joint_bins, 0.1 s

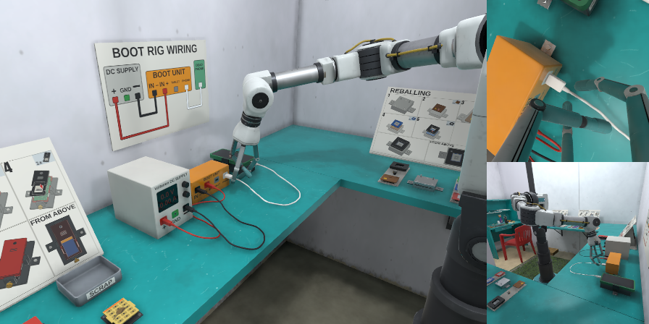R joints 80 34 -93 80 -112 67 47, 663 -131 49, 31 2 -95, -95 -6 -31, 49, tips 0 53 155, 16 8 197, -19 10 198. Torso joints 394. Base. Camera 24 574 487, 60 -71 -38, -76 -65 -1

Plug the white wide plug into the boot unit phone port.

128 128 128 128 128 128 128 71 128 128 128 128 128 128 128 128 128 128 128 128 128
